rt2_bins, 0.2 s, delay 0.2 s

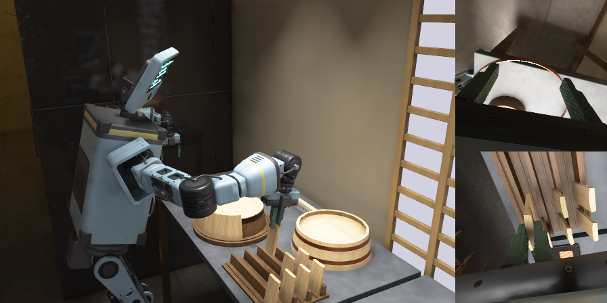R 364 -558 229, -17 2 -99, 98 -10 -17, 10. L 371 500 131, 0 -2 -100, 100 2 0, 88. Base. Camera -301 -1572 884, 42 85 -32, 89 -45 -1

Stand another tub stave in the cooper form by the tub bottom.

0 142 172 128 127 127 80 255 128 128 128 128 128 128 51 128 128 128
